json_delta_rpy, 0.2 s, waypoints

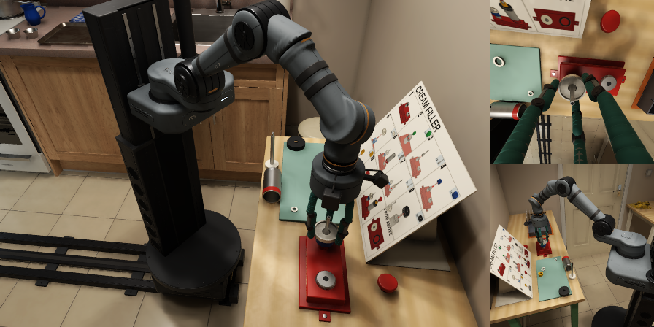R 647 -69 957, 0 0 -100, 99 -14 0, 56. Base. Camera 863 -567 1615, -51 55 -66, 75 66 -2

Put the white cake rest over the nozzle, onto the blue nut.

{"arm": {"position": {"x": 0.0, "y": 0.0, "z": -2.0}, "grip": 0.54}}
